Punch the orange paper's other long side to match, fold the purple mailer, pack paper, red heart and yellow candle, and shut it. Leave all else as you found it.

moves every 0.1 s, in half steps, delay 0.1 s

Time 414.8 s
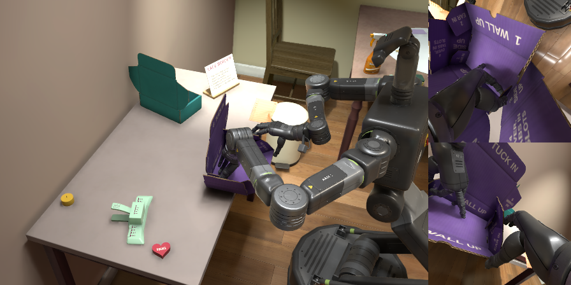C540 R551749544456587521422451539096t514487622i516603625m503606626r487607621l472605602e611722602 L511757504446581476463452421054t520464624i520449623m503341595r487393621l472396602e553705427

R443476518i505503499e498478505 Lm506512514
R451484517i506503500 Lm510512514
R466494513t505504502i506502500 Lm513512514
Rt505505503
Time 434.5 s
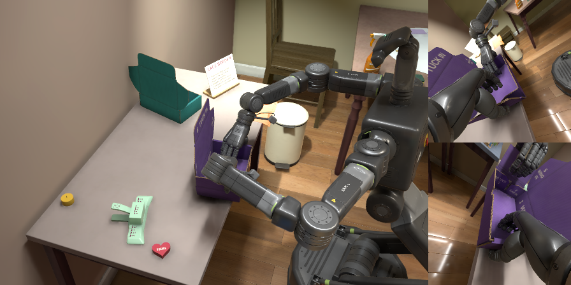C540 R528763538498600498446497416062t515508625i521583625m504585625r488586622l472588609e607708599 L518740490502600509478510403048t515486625i521424625m504424625r488423621l473421609e565703412

L515520577475500506500t500495499e455498546
Ri500503500 L508540554485500504500
Ri500503500 L502554538490500502500t499494499
R504518500 L496558523496500500500t499492500
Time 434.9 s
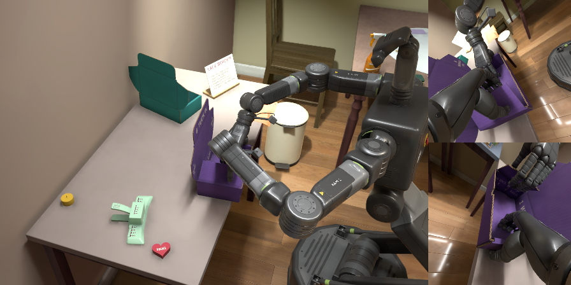C540 R528763538497600498446497416062t515508625i521584625m504586625r488586622l472588609e607708599 L520745501499600496478496403049t517487624i521424625m504424625r488423621l473421609e558703419

Ri501504500 L493554510497502501500t498492500
L495538502t498493500
L497522497500500500500t498498500
Lt498502500
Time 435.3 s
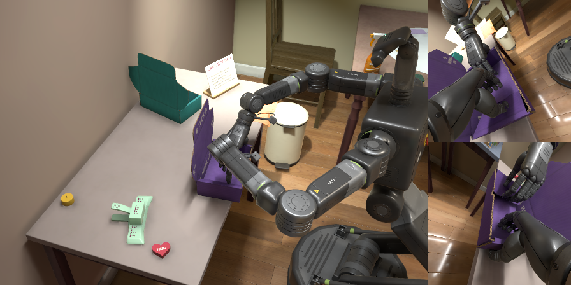C540 R528763538497600498446497416063t515508625i521586625m504586625r488586622l472588609e607708599 L519752503499600494477494403037t515476624i521424625m504424625r488423621l473421609e557705421

Rm500503502 Lt498504501
Lt498506501
Ri500501500 L497500492t500503501m500501500r500503500l500503500
L493492486501502498500t500498500i500503500m500502500
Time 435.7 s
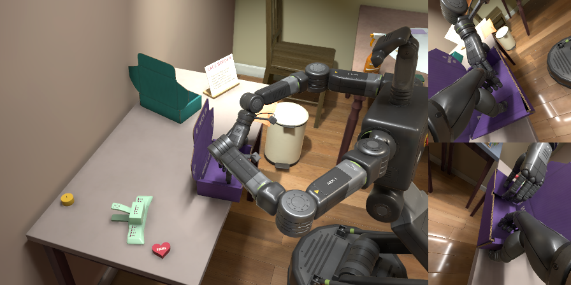C540 R528763538497600498446497416064t515508625i522587625m504586625r488586622l472588609e607708599 L519752503499600495477494403037t515476624i521424625m504424625r488424621l473421609e557705421

Rt500501500i499500501 L488484479t501494499i500505499m500503499
L484476473500502500500t499507501i500503500m500502500
Ri499499500 L483474470t499512501
Ri500502500m500502501r500498500l500499500 L480474467t498515502i500499501
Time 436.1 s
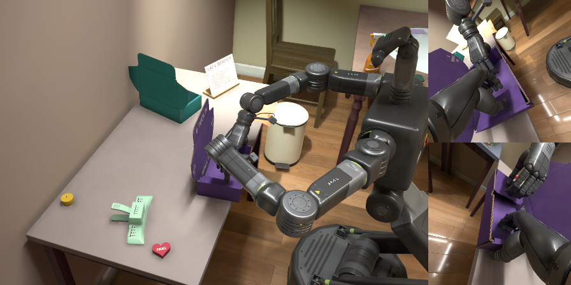C540 R528763538497600498446497416063t515508625i521587626m504585625r488586622l472588609e607708599 L517748499499600495476495403031t516472623i521427625m504426625r488426621l473424609e557704420

Rt500505500i500499500m500499500r500495500l500496500 L479488464t498514501
Rt500510500i500496500m500497500 L476508465t498513502
Rt500508500i500497500 L478528477t498508501
Rr500498500l500498500 L482542487t498506501
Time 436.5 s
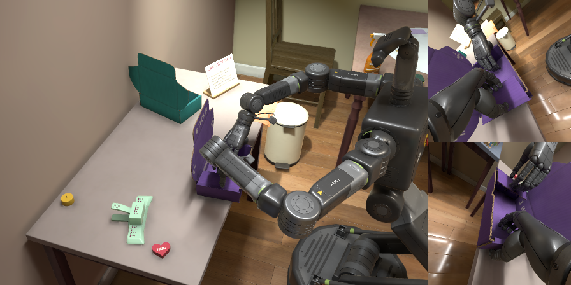C540 R528763538497600498446497416060t515512625i521588626m503586625r488581622l473584610e607709599 L513746494499600496477495403037t518478624i521425626m504426625r488426621l473424609e558704419

Rt501503500i500497500 L488550492
Rt501501500 L490552493t494509501i500502500
Rt501499500i500498500m501498500 Lt493509501
Lt495502501i500502500m500501500
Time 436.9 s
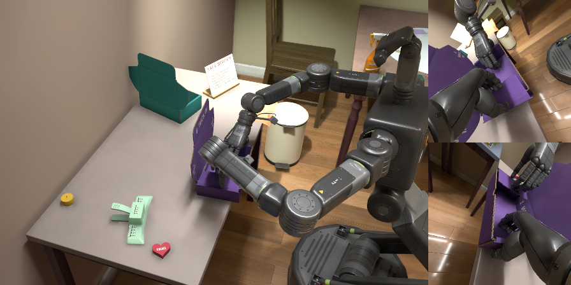C540 R528763538497600498446497416059t514513625i520587625m503585625r488580622l473582610e607709598 L513746494498600495477495403037t519479624i521427625m504427625r488426621l473424609e557704420

R493504501500500500500t501500500i500498500m501497500r500499500l500499500 L492504499501500498500t496495500i499504500m500502500
Lt497491499i499506499m500503499
L493506501t497491499
Rt499501500m500502500r500506500l500506500 Lt499492498
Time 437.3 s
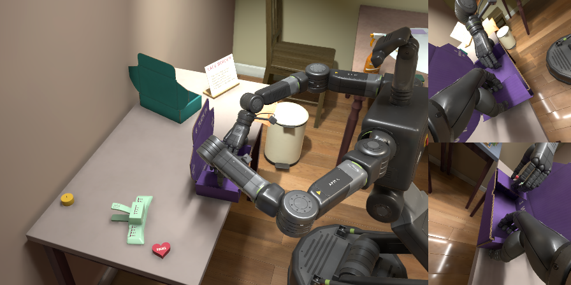C540 R527763538497600498445497416058t516510625i521584625m504582625r488580622l473581610e607709599 L511746494499600495477495403029t518474623i521431625m504429625r488426621l473424609e557704420

R504504502t499503500m500500501r500499500l500499500 Lt498494499
Lt498499500i500499500
Lt497513503i500494501m500497501
Lt497516503
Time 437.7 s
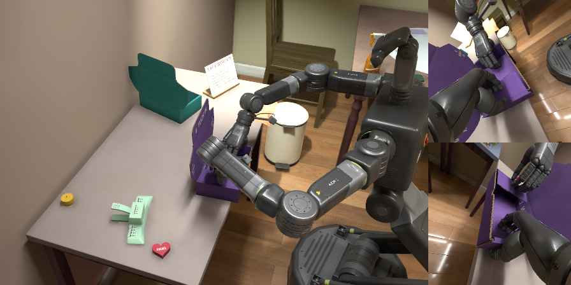C540 R527763538497600498445496416059t516510625i521585625m504583625r488579622l473581610e607709599 L511746494498600495477495403024t517469622i521431625m504429624r488426621l473424609e557704420

Rt499502500 L503504499t496519503i500494501m500496501r500499500l500499500
L502500495t497518500i500492500m500494500r500495500l500495500
Rt499501500 L500496489t497518500i501491500
L500492485500502500500t497517500i501492500
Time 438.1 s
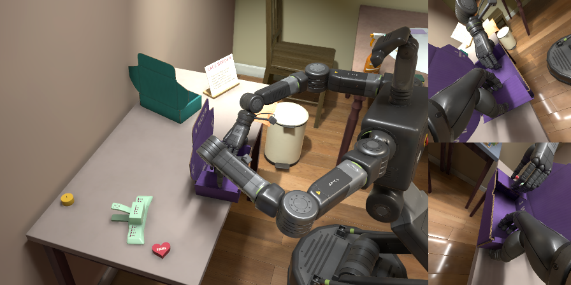C540 R527763538497600498445496416059t515510625i521585625m504583625r488579622l473580610e607709599 L511746494498600495477495403051t514489624i521422625m504423625r488422621l473420609e558704420

L502488490t500501500l500499500
Lt501492500
L503496499t502490500
Rt500501500 Li500501500
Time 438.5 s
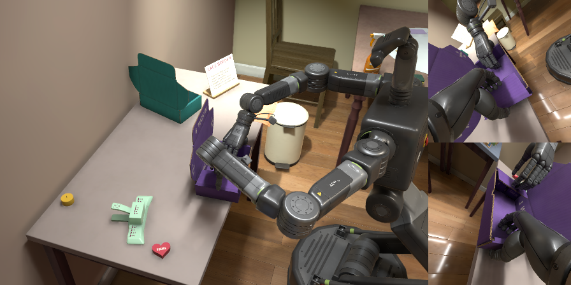C540 R527763538497600498445496416059t515510625i521585625m504583625r488579622l473580610e607709599 L511745492498600496476495403053t514488624i521418625m504422625r488421621l473419609e558704419

hold
Li500502500
Li500503500
L504498502
L504498500i499503500
Li499503500
hold
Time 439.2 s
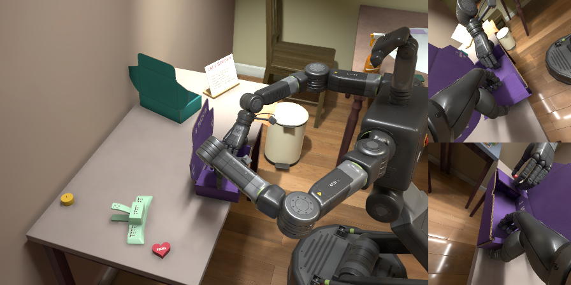C540 R527763538497600498445496416059t515510625i521585625m504583625r488579622l473580610e607709599 L512745492498600496476495403049t515485624i521421625m504422625r488421621l473419609e558704419

hold
L501514503498500499500
L500528504
L501542507i501500500
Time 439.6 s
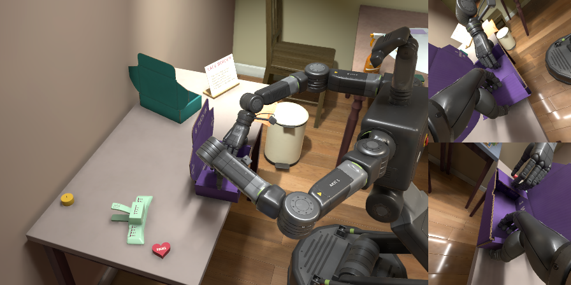C540 R527763538497600498445496416059t515510625i521585625m504583625r488579622l473580610e607709599 L512747492499600495476495403048t515485624i521423625m504422625r488421621l473419609e558704419

L501542507
Rt500499500m500502500r500504500l500502500 L502538505
Rr500507500l500507500 Li500498501m500499501
hold
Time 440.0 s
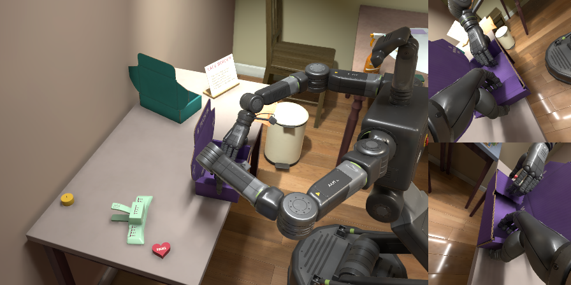C540 R527763538497600498445496416060t516510625i521585625m504584625r488582622l473583610e607709599 L511753493499600495476495403049t515485624i521422625m504421625r488421621l473419609e558705420

Rt499498500 Li500499500
Ri501500500
Rm500502500 Lm500501500
R503506503t499497500 L501500498t500497500i500503500r500503500l500502500
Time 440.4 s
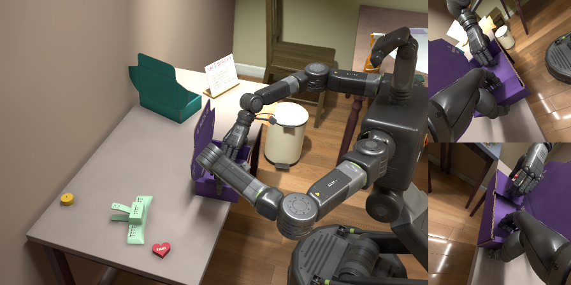C540 R527763538497600498445497416061t515510625i521586625m504585625r488585622l473587610e607708599 L512753493499600495476495403049t515485624i521421625m504421626r488421621l473419609e558705420

R503512503m500502501 L495508496497500501500t500495500i500505500r500505500l500504500
R503516503 L491518491493502501500i500505500l500504500
R505518504t499497500i500498501 L490528489490504502500t500495500i499500500r500505500l500504500
Rm499501501 L492536490490502502500t500496500i500499500r500505500l500505500
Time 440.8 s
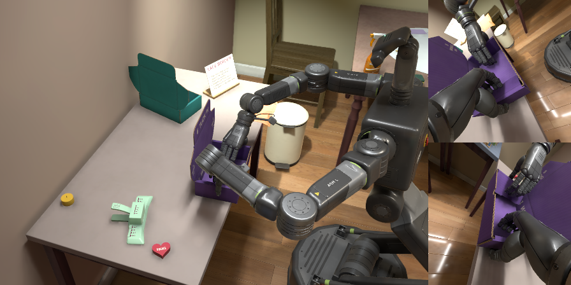C540 R527763538497600498445496416062t515509624i521586625m504585625r488585622l473587610e607709599 L510755492498600492475492404042t515480625i521425626m504421625r488426621l473423609e557706421

Rt499497500 L494538495490500502500t500496500r500505500
Ri500498500 L498534499492500503500t500496500i500499500m500499500r500499500l500505500
Rt500496500 L500522500t500496500l500505500
L501510498497500501500t500496500l500505500
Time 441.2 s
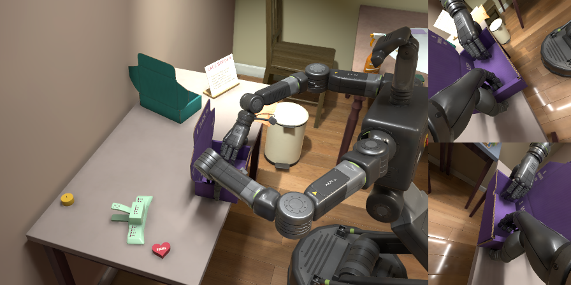C540 R527763538496600498445496416062t515509624i521586626m504585625r488585622l473587610e607709599 L509762491496599487475487404038t516475625i521423625m504421625r488427621l472430609e556707422

Ri500498500 L501502498t499496500l500505500
Lt499496500l500505500
Lt500496500l500505500
Lt500496500l500501500
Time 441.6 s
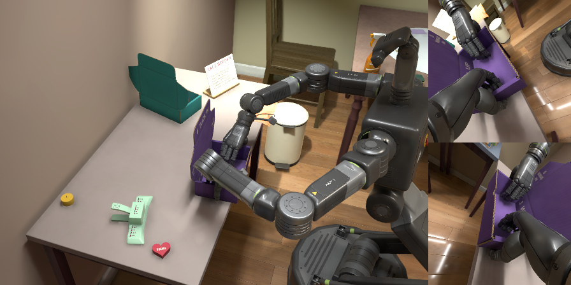C540 R527763537496600498445496416062t515509624i521586626m504585625r488585622l473587610e607709599 L509761491496599487475487404034t515471625i521423625m504421625r488427621l472434609e556707422

Lt500496500
Ri501497500m500502501 Lt500496500
Rt500496500 L501502498500500500500t501494498i500504500m500502500l500492500
L499502497503500499500t502480492i500512498m500507499r500502500
R504518506 L500500496508500497500t504468485i499519496m500510498r500504499
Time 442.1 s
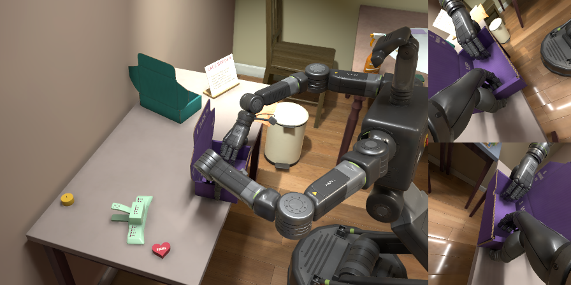C540 R527763537496600498445496416062t515508624i521585626m504585625r488585622l473587610e607709599 L509762490497599488475488404028t515467624i521424625m504423625r488427621l472428610e557707421

L500498496513500495500t504467483i499520495m500509497r500505499
Rt500496500 L500496496515500496500t504469485i499520495m500508498r500506499l500502500
Rm500503501 L501494498517500497500m500507498r500506499l500502500
Rm500505501 L501490503514500498500t504477489i500516496m500506499r501506499
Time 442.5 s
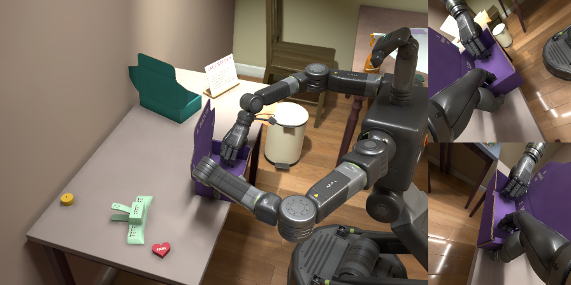C540 R527763538496600497445496416060t516508624i521582625m504583625r488585622l473587610e607709599 L509763488499600496475496403006t515454619i520434624m504432623r487432620l472428610e558708419

Ri500502500 L502488505510500498500t503480491i500514496r500502500l500502500
Ri500503500 L502490505505500498500t503480490i500515495m500504499r500502500
Rt499498500i499503500 Lt503479489i499516495r500502500l500502500
Ri499504500m500504501 Lt503478489m500505499r500503500l500502500
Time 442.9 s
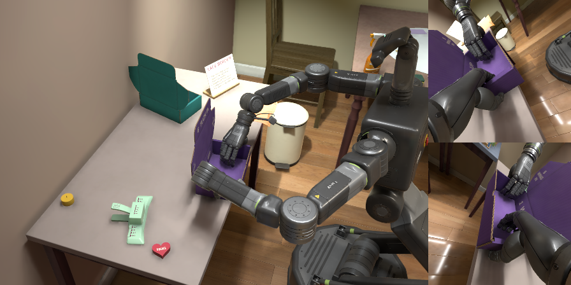C540 R527763538496600497445496416062t515507624i521583625m504585625r488585622l473587610e607709599 L509762488501600501475501403004t516453620i521435624m504433623r488433621l472430610e559708419

Rm500504501 Ll500502500
Rt499499500i500504500 Li500517494r500504499l500502499
Ri500503500 L503494508499500502500m501505498l500503499
Ri500503500m500505501 L502498510494500504500m501506498r500505499
Rt499500500i500503500 L502498510492500503500t503477488i499517494
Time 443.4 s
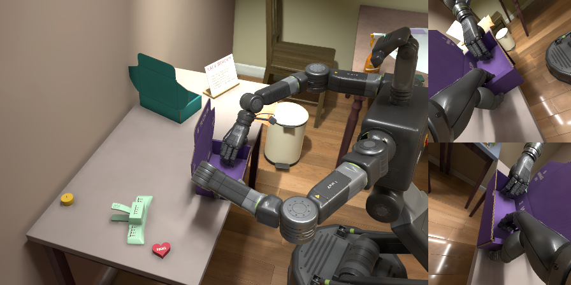C540 R527763538496600498445496416064t515507624i521586625m504585625r488586622l473587610e607709599 L509762489500600499475499403004t516454621i521435624m504434623r487434621l472433609e559708419

Ll500501500
L501498507497500501500
L501498507
Ri501500500m501504501
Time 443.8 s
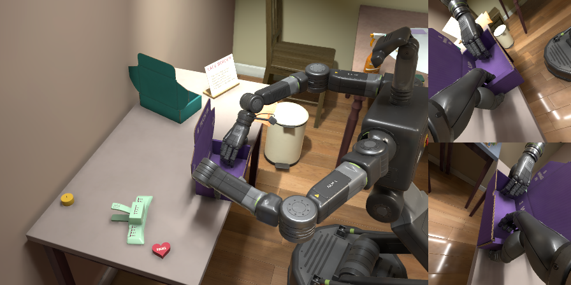C540 R527763538496600498445496416064t515507624i521587625m504585625r488585622l473587610e607709599 L509762489499600496475496403004t515454621i521436624m505435623r487435621l473434609e558708419

Lt502482491i500512496m500504499l500501500
Ri501499500 Lt501494498i500504499m500501500r500501500l500501500
Rt499501500 Lt500501500i500499500m500499500r500499500l500499500
Lt500501500i500499500r500498500l500498500
Ri500498501m500505502 Lt500501500i500498500m500498500r500497500l500497500
Lt500501500i500498500m500497500r500497500l500496500
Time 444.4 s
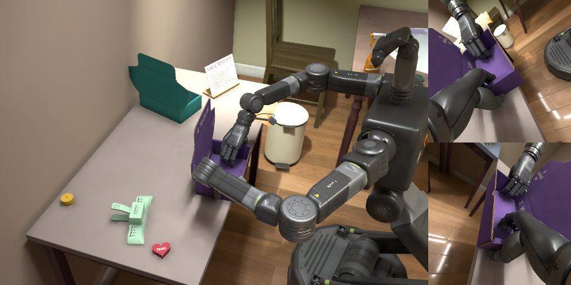C540 R527763538496600498445496417064t515507624i521587625m504585625r488585622l473587610e607709599 L509762489499600496475496403009t516458622i521434625m505434623r487434621l473433609e558708420

Lt499507500i500494500m500493500r500494500l500494500
R504518502502498496500i500498500 Lt499517501m500494501r500496500
Rt499502501i500497500 Lt499520501r500498500
Lt500513502i500500501m500500502
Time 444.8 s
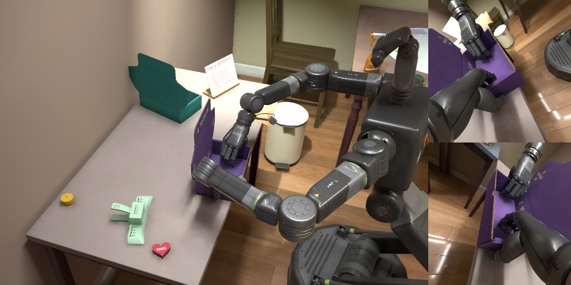C540 R527763538497600497445496417064t515507624i521587626m504585625r488586622l473587610e607709599 L509762490499600496475496403025t515468623i521429625m505427624r487428621l473428609e558708420

Lt500505501m500502501l500500501
Lm500503501
Li500501500
Rt499502500i499497500 Li500501500
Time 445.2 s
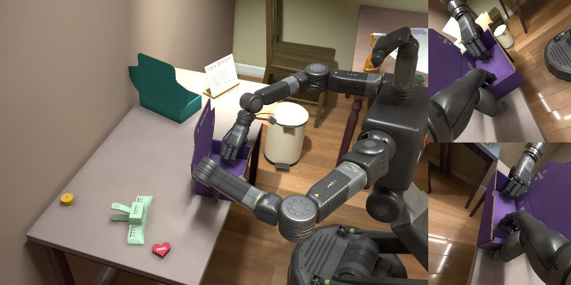C540 R527763538497600498445496417063t515508625i521586626m504585625r488586622l473587610e607709599 L509762490499600496475496403033t515477624i521429626m505429626r487429621l473427609e558708420

L500496500
L503482499i500501500
Rt499503499i500497499 L503462499
L503436499498500499500e501480498
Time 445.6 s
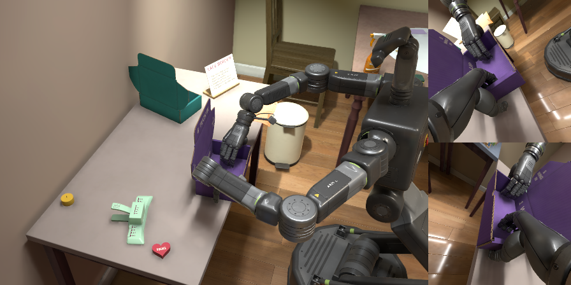C540 R527763538497600498445496416063t515507625i521585626m504585625r488586622l473587610e607709599 L509759489499600496475496403032t515477624i521430626m505430626r487429621l473427610e558707419

L503420499
Ri500501500 L501414494497500501500
Rt499503500 L501428487
Ri500502500 L498462484
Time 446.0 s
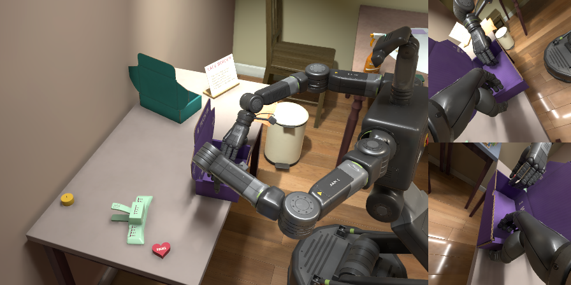C540 R527763538496600497445496416062t515508624i521584625m504585625r488586622l473587610e607709599 L509745488498600495475495403032t515477624i521430626m505430626r487429621l473427610e559703419

L497500488
L499520493
Rt499503501i500501501 L500524496
L499520497
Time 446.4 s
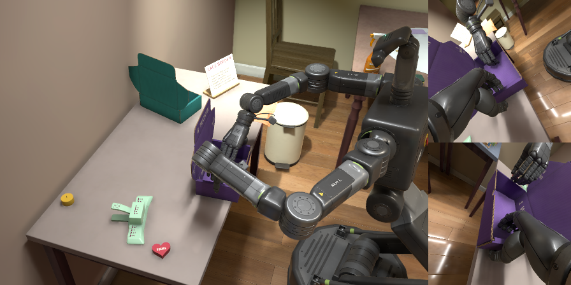C540 R527763538496600497445496416062t515508624i521585625m504585625r488585622l473587610e607709599 L509746486498600495475495403032t515477624i521430626m505430625r487429621l473427610e559704418

L500524496m499499500
L499528493i500499500
Rm500504501 L499530493m499498502
L497528492i500499500
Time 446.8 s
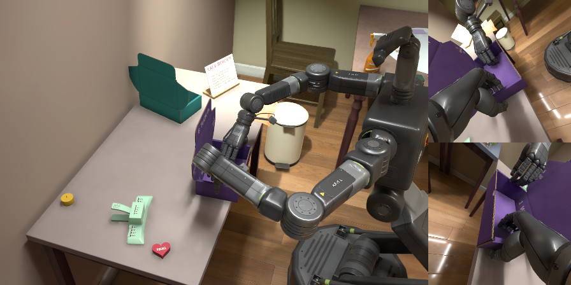C540 R527763538497600498445496417062t514510625i521586626m504586625r488586622l473587610e607709598 L509747487498600497474497403032t515477624i521430625m504431623r487429621l473427610e559704418

Rt500501500i501499499
Lm499497504
Rm500503501 Lm499497505
Lm499496505
R502508501t501500500 L497518492m500496506
R502488501i499501501m500502501 L496504494m500495506
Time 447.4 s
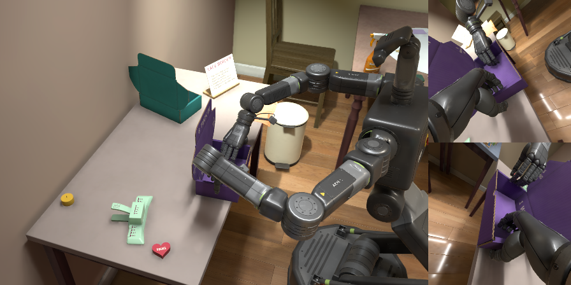C540 R527763538497600498445496417061t514510625i522585625m504587625r488585622l473587610e607709598 L509747487498600498474497403032t515477624i521430625m504431623r487429621l473427610e560704418

R501454503t501499500 L498494504492500499500
R500414504m501501501 L503488521m499495504
R505388509500502500500t500499500m500498500e504434511 L507500532493500501500
R511384514500506500500t500499500m500497499e508428512 L508522530m500500499
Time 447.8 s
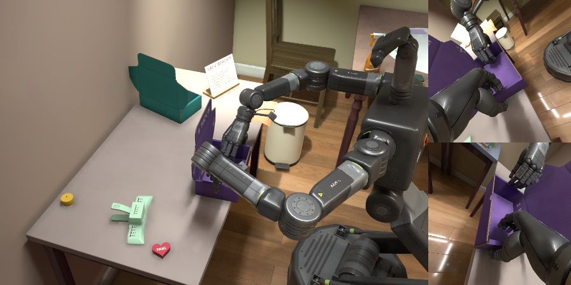C540 R527754538498600498446498416063t515509625i521586626m504589626r488586622l473587610e607702600 L509745488499600495474495403034t515477624i521429625m504426629r487429621l473427610e558704420

R520404518499516502500m500497499 L508542517i500501500m500503497
R527438523497528501500 L505550504498500499500
R531470527497538503500 L504538500m500502498
R533482533497542503500 L502520501
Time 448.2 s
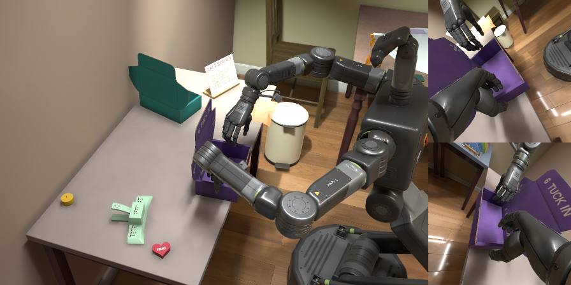C540 R530738542497600498435496424062t515509625i521586626m504586626r488586622l473587610e612691607 L509753491498600493474493404032t515477624i521430625m504429626r487429621l473427610e557706420

R536482532497542503500e540446542
R536482532497544503500e540440533
R533484528497540503500e535446525
R529486524495534502500e529458518
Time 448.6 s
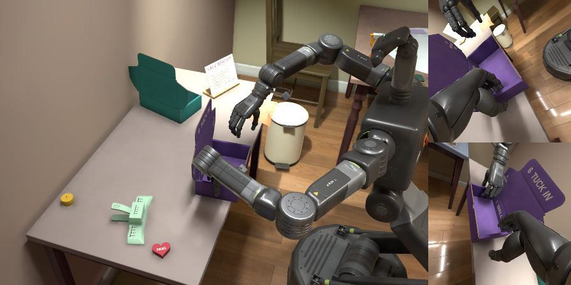C540 R536735548493600497417493445062t515509625i521586626m504586626r488586622l473587610e620680615 L509754491499600493474493404032t515477624i521430625m504430625r487429621l473427610e557706420

R519490515496524500500
R511494509
hold
hold
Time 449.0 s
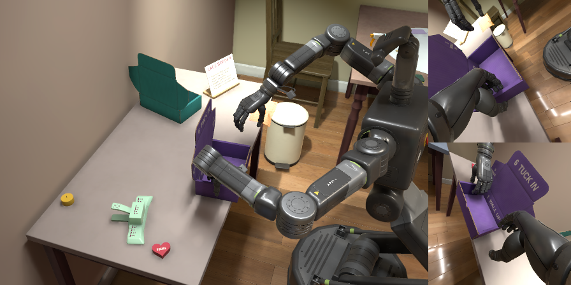C540 R539733551492600496410492457062t515509625i521586626m504586626r488586622l473587610e622677617 L509754491498600493474493404032t515477624i521430625m504430625r487429621l473427610e557705421

hold
R503498499
hold
L503496499
R503498499
L502496501
hold
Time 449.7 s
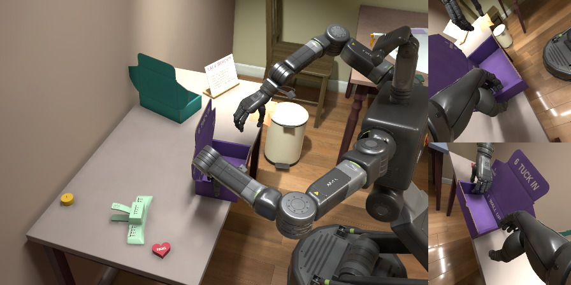C540 R539733551493600496410492457062t515509625i521586626m504586626r488586622l473587610e622677616 L509754491499600493474493404032t515477624i521430625m504430625r487429621l473427610e557705420

hold
Rt500499500i500501500m500499500
Rt500495500i499506500m500488496r500494499l500499500
Rt500487500i497513500m501467479r500473489l502482500
Rt500482499i495515499m502461461r501456466l506458486
Rt500484498i495514497m502472456r502463450l506454463
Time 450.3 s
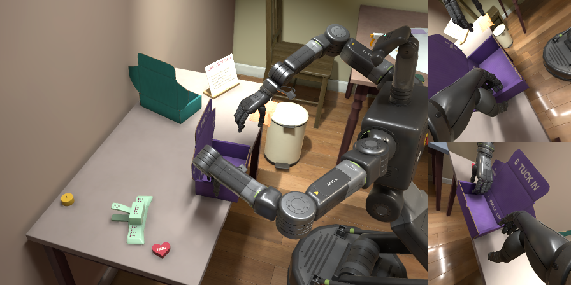C540 R539733551493600496410492457064t515497625i518598626m505555606r488558610l476568609e622677616 L509754491499600493474493404032t515477624i521430625m504430625r487429621l473427610e557705421

Ri497507498r502482457l503471452
Rm501498486r501497477
Ri500501500m500500495l500500486
Rm500500498r500500498l501500498
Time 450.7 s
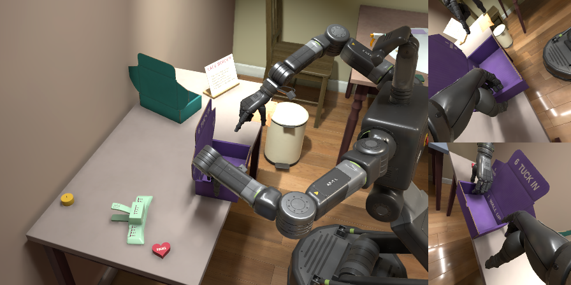C540 R539733551493600496410492457072t515488623i515606624m506544575r490540567l478538562e622677616 L509754491499600493474493404032t515477624i521430625m504430625r487429621l473427610e557705421

Rl501500498
Rr500500499l501500498
hold
Rl500501499
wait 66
R515498505500508504500t500509502i500497501 Lt500497500i500503500m500504500r500503500l500502500
R529500509500514509500t500514502i500492502 Lt500495500i500505500m500505500r500504500l500504500
